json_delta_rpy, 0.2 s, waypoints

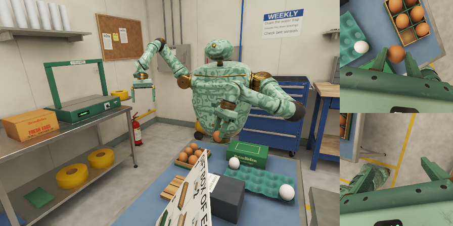R 436 -364 247, 30 15 -94, 43 -90 0, 110. L 501 96 133, 24 -24 -94, -69 -72 1, 41. Base. Camera 1289 284 501, -83 -46 -31, -47 88 -6

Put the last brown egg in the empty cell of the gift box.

{"right": {"position": {"x": -0.1, "y": -0.2, "z": 0.1}}, "left": {"position": {"x": -8.7, "y": -26.8, "z": -16.5}, "rotation": {"roll": 0.0, "pitch": 0.0, "yaw": -6.0}, "grip": 0.35}, "base": {"forward": 0.0, "left": -0.1, "turn_left": 0.0}}
